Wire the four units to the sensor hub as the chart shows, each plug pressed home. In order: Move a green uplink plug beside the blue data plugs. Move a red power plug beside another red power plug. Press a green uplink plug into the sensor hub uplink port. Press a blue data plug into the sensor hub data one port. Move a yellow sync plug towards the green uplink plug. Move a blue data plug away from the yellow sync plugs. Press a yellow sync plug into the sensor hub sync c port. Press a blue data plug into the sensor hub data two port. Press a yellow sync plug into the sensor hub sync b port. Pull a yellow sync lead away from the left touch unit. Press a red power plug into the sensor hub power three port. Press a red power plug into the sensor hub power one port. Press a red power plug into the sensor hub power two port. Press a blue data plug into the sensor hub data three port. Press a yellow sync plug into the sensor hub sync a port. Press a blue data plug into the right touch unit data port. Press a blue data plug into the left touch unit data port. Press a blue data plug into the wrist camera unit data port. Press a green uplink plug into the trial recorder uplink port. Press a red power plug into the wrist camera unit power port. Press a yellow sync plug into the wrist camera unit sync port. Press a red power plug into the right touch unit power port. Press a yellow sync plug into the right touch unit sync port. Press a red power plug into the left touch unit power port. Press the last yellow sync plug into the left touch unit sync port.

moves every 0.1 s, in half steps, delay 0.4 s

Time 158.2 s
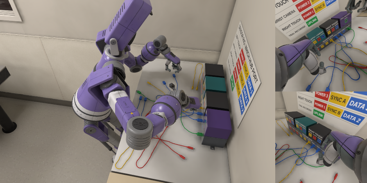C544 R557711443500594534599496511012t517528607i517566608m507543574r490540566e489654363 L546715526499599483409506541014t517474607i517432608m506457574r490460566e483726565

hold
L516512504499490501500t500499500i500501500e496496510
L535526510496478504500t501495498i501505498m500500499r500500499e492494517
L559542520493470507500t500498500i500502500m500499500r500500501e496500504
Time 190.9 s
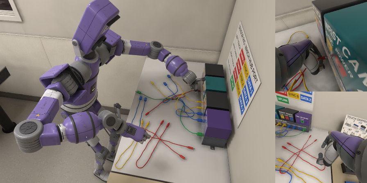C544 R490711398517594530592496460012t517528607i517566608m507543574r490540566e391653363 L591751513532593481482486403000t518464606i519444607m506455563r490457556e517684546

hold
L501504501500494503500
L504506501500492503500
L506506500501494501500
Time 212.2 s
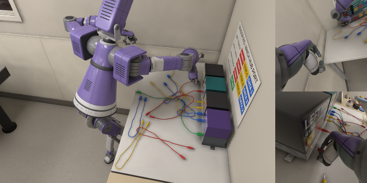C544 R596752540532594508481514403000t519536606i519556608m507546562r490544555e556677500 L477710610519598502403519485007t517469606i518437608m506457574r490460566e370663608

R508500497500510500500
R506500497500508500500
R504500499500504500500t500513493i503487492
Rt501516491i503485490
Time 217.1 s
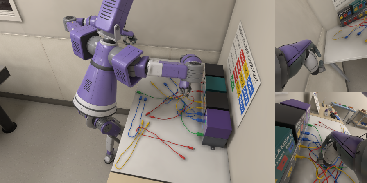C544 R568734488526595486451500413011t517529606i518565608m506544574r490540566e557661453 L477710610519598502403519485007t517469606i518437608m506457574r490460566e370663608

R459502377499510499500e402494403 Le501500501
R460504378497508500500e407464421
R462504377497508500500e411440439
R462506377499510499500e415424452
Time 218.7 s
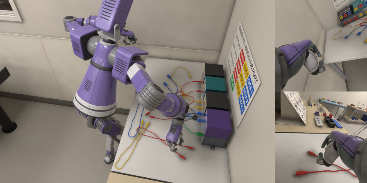C544 R539745399524595478433500426011t517529606i518565608m506544574r490540566e503647402 L477711610519598502403519485007t517469606i518437608m506457574r490460566e370663608

R507506496500502500500
R513514490500506500500
R518524484500508500500
R523530480500508500500
R523536483500506500500e528526506
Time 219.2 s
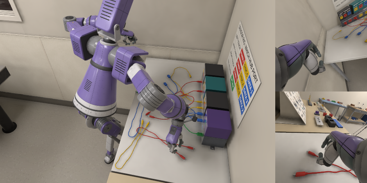C544 R539746399524595478432500426011t517529606i518565608m506544574r490540566e504648402 L477710610519598502403519485007t517469606i518437608m506457574r490460566e370663608

R516538487500504500500e527526507
R508532492e524520507
R503526497e517514506
R501518499
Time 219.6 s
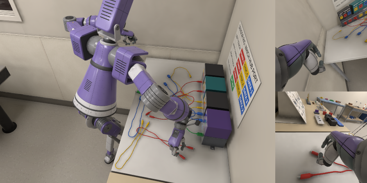C544 R543750396523595477429500429011t517529606i518565608m506544574r490540566e507650403 L477710610519598502403519485007t517469606i518437608m506457574r490460566e370663608

R500512500500502500500
hold
hold
hold
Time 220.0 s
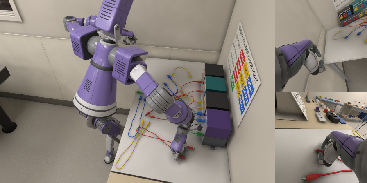C544 R545757394522595477428500431011t517529606i518565608m506544574r490540566e512655404 L477710610519598502403519485007t517469606i518437608m506457574r490460566e370663608

Rt500505500i500495500
hold
hold
Ri500495500
Rt500501500i500495500
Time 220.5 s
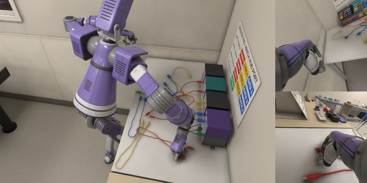C544 R545759394522595476427500431011t517529606i518565608m506544574r490540566e513656405 L477710610519598502403519485007t517469606i518437608m506457574r490460566e370663608

Rt500501500
Rt500499500i500499500
Rt501507496i502492495m500500498r500500499
Rt502516490i503484489m500500497r500500497
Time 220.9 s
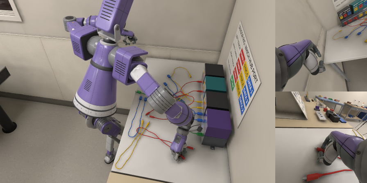C544 R545759394522595476427500431003t517534606i518559608m506544574r490540566e513656405 L477710610519598502403519485007t517469606i518437608m506457574r490460566e370663608

Rt504522486i505480485m500500497
Rt503521487m500500497r500500497
Rt503522486i504480486m500500497r500500497
Rm500500497
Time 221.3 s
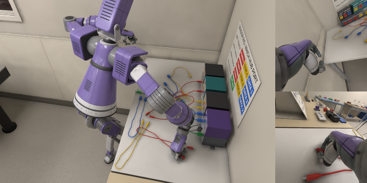C544 R545759394522595476427500431000t517535606i519556607m506544573r490540565e513656405 L477710610519598502403519485007t517469606i518437608m506457574r490460566e370663608

Rm500500497r500500497
R500494500m500500497r500501497
R500484500
R500466503500498500500i505479485m500500497r500501497
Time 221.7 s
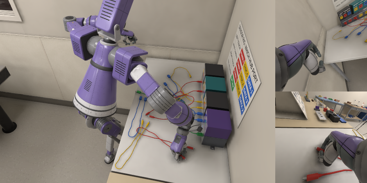C544 R545759394522595476427500431000t518536605i519556607m506544569r490540561e513656405 L477710610519598502403519485007t517469606i518437608m506457574r490460566e370663608

R500444506e463474489
R506426525499494499500e462472490
R514420557500490497500m500501498r500501499e475474494
R523432588501486496500e500486503
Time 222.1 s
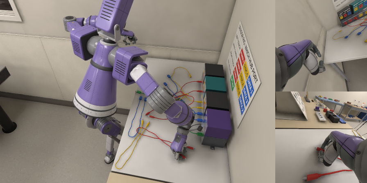C544 R545756394522595476427500431000t518536605i519556607m506544566r490541558e512655404 L477710610519598502403519485007t517469606i518437608m506457574r490460566e370663608

R527454606501484496500e528506508
R530476617500484497500e557522517
R531486622503486497500e572532527
R530494623503486497500e581536535
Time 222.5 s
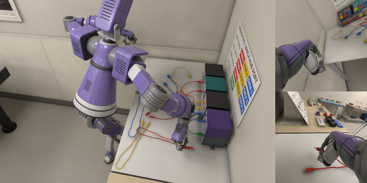C544 R547741402525594478431501428000t518536605i519556607m506544564r490542556e506649403 L477710610519598502403519485007t517469606i518437608m506457574r490460566e370663608

R530496620503488497500e586538547
R530498623503486497500e591538556
R531498622503486497500e589538566
R531500619501488496500e585538573
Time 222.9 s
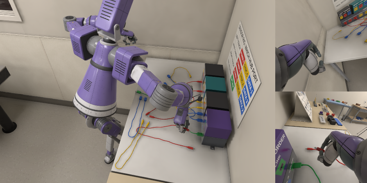C544 R553736426529594482439503421000t518536605i519556607m506545563r490543556e515652406 L477711610519598502403519485007t517469606i518437608m506457574r490460566e370663608

R530500620503488497500
R530500620503486497500
R530500620503486497500
R530502620503486497500e558526600
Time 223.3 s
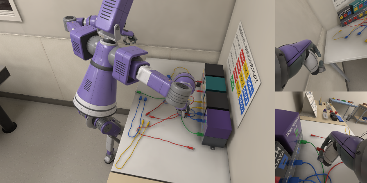C544 R560735451533593486447506415000t518536605i519556607m506545563r490543556e533660417 L477710610519598502403519485007t517469606i518437608m506457574r490460566e370663608

R531502619503486497500e550518603
R533504617503486497500
R533508620503486497500e536506612
R536512617503486497500e528486616
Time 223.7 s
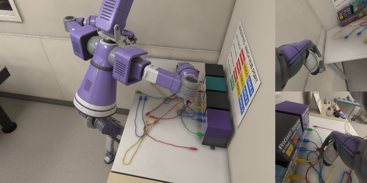C544 R566736477536593490456508411000t518536605i519556607m506545563r490543556e549667435 L477710610519598502403519485007t517469606i518437608m506457574r490460566e370663608

R540516616504486496500e520476616
R545526610504486496500e510490609
R548538599504486496500
R548546576504488499500
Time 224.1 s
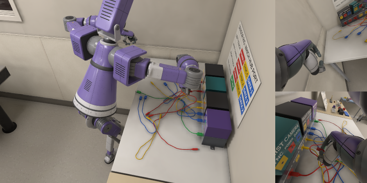C544 R573737501538592495465510407000t518536605i519556607m506545563r490543556e558671457 L477710610519598502403519485007t517469606i518437608m506457574r490460566e370663608

R544550549504490499500
R534546523
R523534506501496499500
R514520497
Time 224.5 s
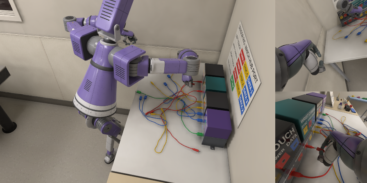C544 R584744525540592501475512404000t518536605i519556607m506545563r490543556e561670484 L477711610519598502403519485007t517469606i518437608m506457574r490460566e370663608

hold
hold
hold
hold
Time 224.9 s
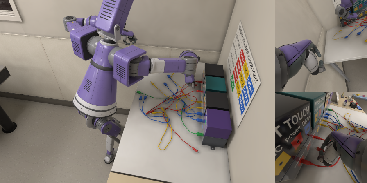C544 R590751528541591503478513403000t518536605i519556607m506545563r490543556e559674489 L477710610519598502403519485007t517469606i518437608m506457574r490460566e370663608

hold
hold
hold
R506502500503498506500
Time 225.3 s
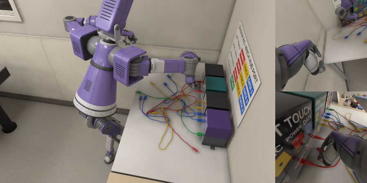C544 R590751528541591503478513403000t518536605i519556607m506545563r490543556e559674488 L477710610519598502403519485007t517469606i518437608m506457574r490460566e370663608

R511502497504498513500
R516502496504498516500
R514502497503498514500
R511502497503498508500
R510502499
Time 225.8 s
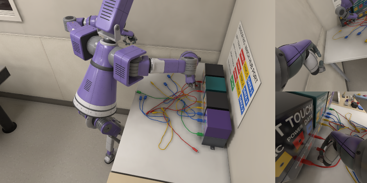C544 R590752528538592505478514403000t518536605i519556607m506545563r490543556e560674488 L477710610519598502403519485007t517469606i518437608m506457574r490460566e370663608

R508500497
R508500497
R510500499500504500500
R510500499500508500500
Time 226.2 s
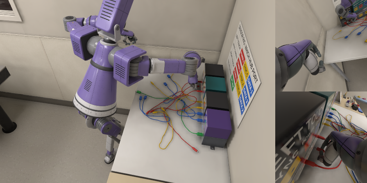C544 R593752527531595507478514403000t518536605i519556607m506545563r490543556e560674487 L477710610519598502403519485007t517469606i518437608m506457574r490460566e370663608

R507500499500508500500
hold
hold
R508498497500508503500
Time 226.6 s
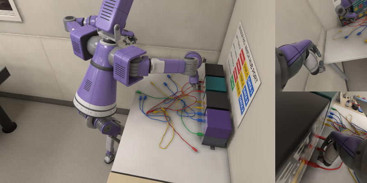C544 R594752527531595507477514404000t518537605i519556607m506545563r490543556e560674487 L477710610519598502403519485007t517469606i518437608m506457574r490460566e370663608

R513498496501514507500
R517498494503512506500
R518498493501508501500
R520500491500504500500
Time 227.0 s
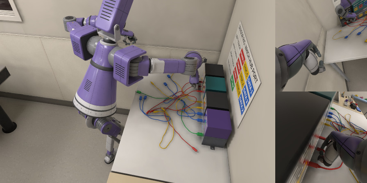C544 R595752527530595506473514405000t517536605i519556608m506545563r490543556e559675488 L477710610519598502403519485007t517469606i518437608m506457574r490460566e370663608

R521500493
R521500493
hold
hold
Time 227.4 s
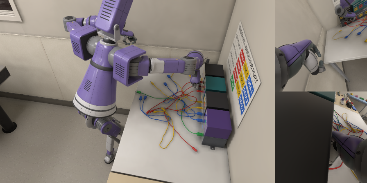C544 R596752527528596505467514407000t515537605i519556608m506545563r490543556e559675489 L477710610519598502403519485007t517469606i518437608m506457574r490460566e370663608

hold
Rt507520487i505479484r500501500
hold
hold
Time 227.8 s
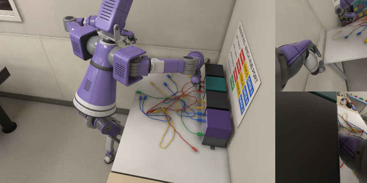C544 R597752526528596505467514407000t515537605i519556608m506545563r490543556e559675490 L477710610519598502403519485007t517469606i518437608m506457574r490460566e370663608

hold
R506500497t505514492i504485490
R497500497t501503498i501496498
R496500499t500499500i500501500
Rt499499500
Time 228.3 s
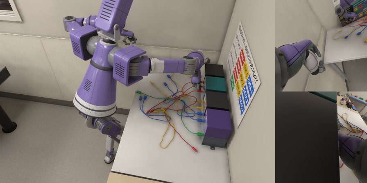C544 R597752526528596505467514407000t515537605i519556608m506545563r490543556e559675490 L477710610519598502403519485007t517469606i518437608m506457574r490460566e370663608

R497492500t500499500i500502500
R493484501499500499500t500498500i500502500
R482468504494500497500t500495501i499506500m500499503r500499502
R470454507490500499500t501497500i499505500m500499507r500499505
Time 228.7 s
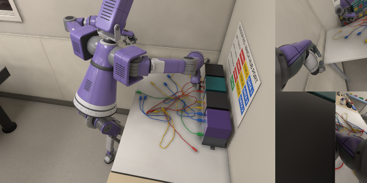C544 R596752526528596505466515407000t515535606i519557608m506545563r490544556e559675489 L477710610519598502403519485007t517469606i518437608m506457574r490460566e370663608

R456442510487500499500t502498500m500498507r500499505e501470507
R446436514484500501500t502500500m500499507r500499505e500456517
R449444511484500501500m500500505r500499505e499454524
R458456509486502503500r500498504e497462525
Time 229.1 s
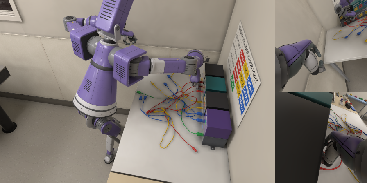C544 R595748526529596503467513407004t515533606i518560608m506545563r490543556e560673488 L477710610519598502403519485007t517469606i518437608m506457574r490460566e370663608

R476476504492502503500r500499503e497478517
R492492503i500499500r500499502
Rm500500501
hold
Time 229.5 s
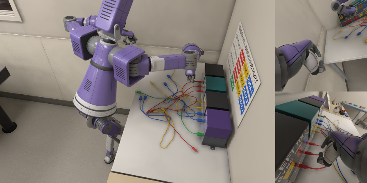C544 R584735528529595493467503406007t517531606i518564608m506543573r490541563e560664492 L477710610519598502403519485007t517469606i518437608m506457574r490460566e370663608

B499500499
B495500492
B489499479
B480499463
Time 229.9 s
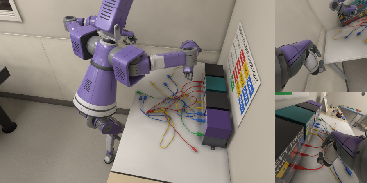C544 R582733529528595490466500406007t517531606i518563608m506543574r490540566e559663493 L477710610519598502403519485007t517469606i518437608m506457574r490460566e370663608

B472498450
B466498439
B461498430
B459499424
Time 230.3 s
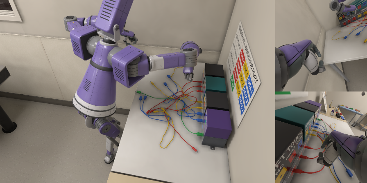C544 R581733522528595489462500407007t517531606i518563608m506543574r490540566e556663483 L480711607519598501402519488007t517469606i518437608m506457574r490460566e373663608

B459499424
B460499426
B463499433
B468498441
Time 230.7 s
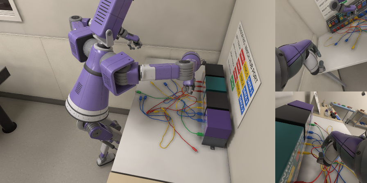C544 R575733490526595485448500414007t517531606i518563608m506543574r490540566e546663459 L488711589519598498402519504007t517469606i518437608m506457574r490460566e382663608

B473498451
B482499466
B490500482
hold
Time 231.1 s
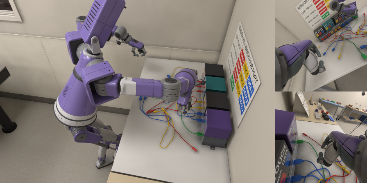C544 R555733445521596480430500429007t517531606i518563608m506543574r490540566e518663419 L494710562518598494405519526007t517469606i518437608m506457574r490460566e397663605

hold
hold
R499500499
hold
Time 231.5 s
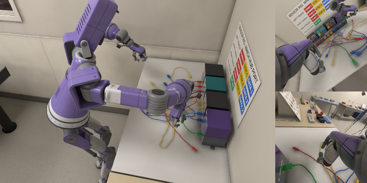C544 R546733430520595478424501435007t517531606i518563608m506543574r490540566e509663410 L495710552517598493408519534007t517469606i518437608m506457574r490460566e401663603

hold
hold
hold
R493500507500486500500t500495500i499504500e500488500
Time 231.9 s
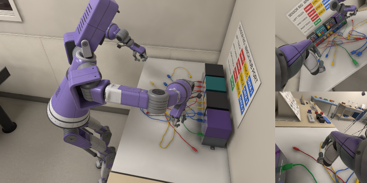C544 R546733430520595478424500435007t517531606i518563608m506543574r490540566e509663410 L495710552517598493408519534007t517469606i518437608m506457574r490460566e401663603

R484502518500472500500e499478499
R468502538499456499500e500476503
R449504557499444499500
R438502571500438500500
R431504578500436500500
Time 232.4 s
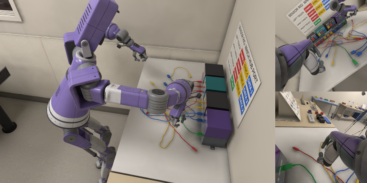C544 R546733431520595478426500432008t517530606i518564608m506543574r490540566e509662410 L495710552517598493408519534007t517469606i518437608m506457574r490460566e400663603

R429504582500436500500
R428504584500436500500
R427504588500434500500
R425504589500434500500e510496575
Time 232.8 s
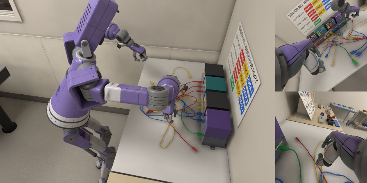C544 R535734444529595489462500407014t517526606i517567608m506543574r490540566e510658413 L495710552517598493408519534007t517469606i518437608m506457574r490460566e400663603

R427504585500436500500e506502579
R428504584500436500500e503512574
R429506585500434500500
R429508585501434501500
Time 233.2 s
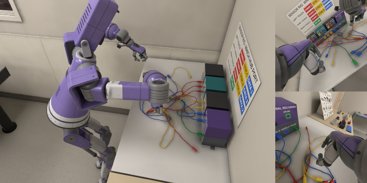C544 R522735460532595501503500400014t517526606i517567608m506543574r490540566e512658421 L495710552517598493408519534007t517469606i518437608m506457574r490460566e400663603

R434512581503436500500
R435518579503434500500
R445528567500442500500
R459534547500454500500
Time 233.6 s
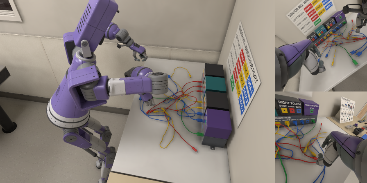C544 R505736481527595516553499415014t517526606i517567608m506543574r490540566e512660442 L495710552517598493408519534007t517469606i518437608m506457574r490460566e400663603

R476536530501468501500
R487534516503478500500
R496520504501490499500
R499508501500496500500
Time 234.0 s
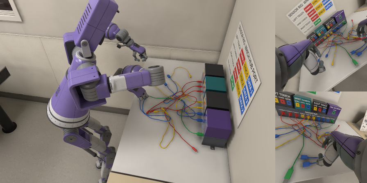C544 R493739495519595526582500443014t517526606i517567608m506543574r490540566e510661453 L495710552517598493408519534007t517469606i518437608m506457574r490460566e400663603

R500500500
hold
hold
hold
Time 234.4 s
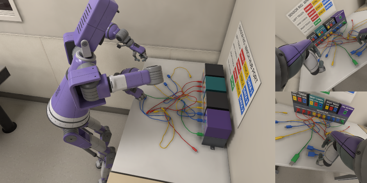C544 R489746499514594530591500458014t517526606i517567608m506543574r490540566e509665457 L495710552517598493408519534007t517469606i518437608m506457574r490460566e400663603

R503506506500506500500
R503514511500512500500
R503524517500516500500
R503532517500516500500
R503536514500514500500
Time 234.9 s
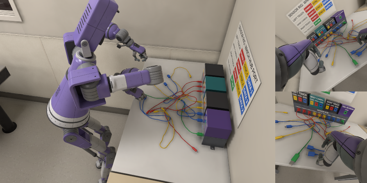C544 R489746500514595529590500456014t517526606i517567608m506543574r490540566e509665458 L495710552517598493408519534007t517469606i518437608m506457574r490460566e400663603

R503536508500510500500
R501530504
R500524503
R499516501
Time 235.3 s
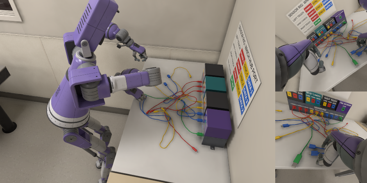C544 R490752503517595527585500447014t517526606i517567608m506543574r490540566e507671461 L495710552517598493408519534007t517469606i518437608m506457574r490460566e400663603

R500510500
R501504501500494500500
R504502504500488500500
R504500507500478500500e506492489
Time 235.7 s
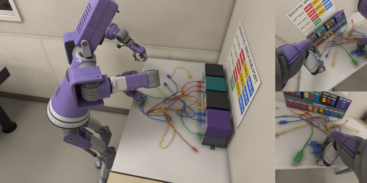C544 R490758504518595527584500445014t517526606i517567608m506543574r490540566e506675463 L495710552517598493408519534007t517469606i518437608m506457574r490460566e400663603

R506500508500472500500e510500476
R507502510500470500500e511508469
R506504508500474500500e510512467
R503502506501484501500i500501499e506508477
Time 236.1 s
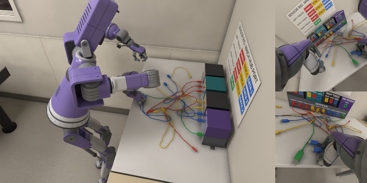C544 R491758504516595528587500450014t517526606i517567608m506543574r490540566e506675462 L495710552517598493408519534007t517469606i518437608m506457574r490460566e400663603

hold
hold
hold
hold
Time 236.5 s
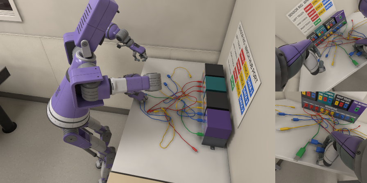C544 R492758506511595530595500468014t517526606i517567608m506543574r490540566e508676457 L495710552517598493408519534007t517469606i518437608m506457574r490460566e400663603

Ri500500501
Rt500505500i500496501
hold
Ri501495500
